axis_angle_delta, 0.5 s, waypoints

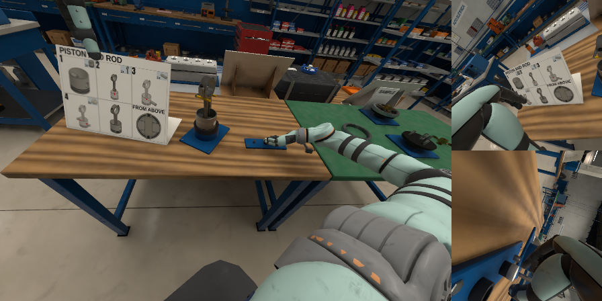R 410 -537 42, 86 -6 -51, 7 100 1, 17, tips 13 19 104, 13 60 105, 5 37 62. L 464 -58 398, 0 0 -100, -100 0 0, 81, tips 13 10 103, 18 -89 104, 3 -90 105. Base. Camera 158 -55 463, 50 -47 -72, -59 -80 11

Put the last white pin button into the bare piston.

right position: 0.1 -0.1 -0.7; gripper: 1.4; thumb: 0.0 0.3 0.0; index: 0.0 -0.2 0.0; middle: -0.1 0.0 0.0
left position: 0.0 0.0 0.0
base: 0.0 0.0 0.0
